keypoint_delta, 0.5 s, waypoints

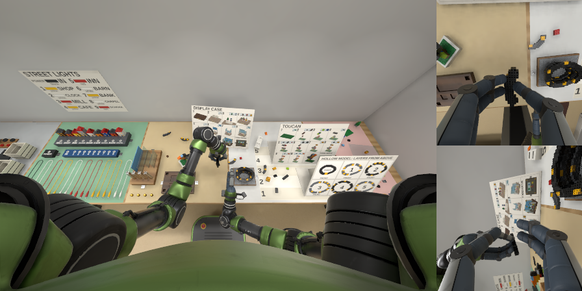R 73 783 289, 8 5 100, -3 100 -5, 26, tips 0 -22 146, 12 21 147, -12 21 147. L -3 779 377, -1 100 0, 98 1 -20, 10, tips 0 14 145, 12 -13 146, -12 -13 146. Base. Head 0 59. Camera 960, 0 86 51, 100 0 0

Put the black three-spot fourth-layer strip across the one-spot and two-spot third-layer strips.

R480512467433484495436493499i500499501m500500500 L502499500488500501509500496t500496499i500502500m500503499 B500500500
